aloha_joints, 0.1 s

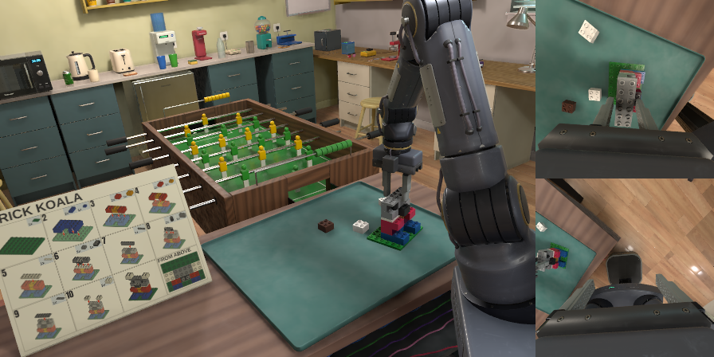R joints 92 -42 97 82 22 95 8, 377 -34 380, 0 0 -100, 0 -100 0, 110. L joints -12 19 -37 113 -11 44 -41, 380 347 125, 0 0 -100, -45 -89 0, 39. Torso joints 572. Base. Camera -637 341 642, 86 29 -41, 28 -96 -10
[-0.217, 0.328, -0.641, 1.973, -0.187, 0.773, -0.722, 0.36, 1.600, -0.730, 1.685, 1.423, 0.377, 1.655, 0.133, 1.00, 0.572, 0.000, 0.000, 0.000]

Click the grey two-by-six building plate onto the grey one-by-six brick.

[-0.216, 0.328, -0.641, 1.973, -0.187, 0.776, -0.723, 0.46, 1.598, -0.730, 1.684, 1.425, 0.377, 1.654, 0.133, 1.00, 0.572, 0.000, 0.000, 0.000]
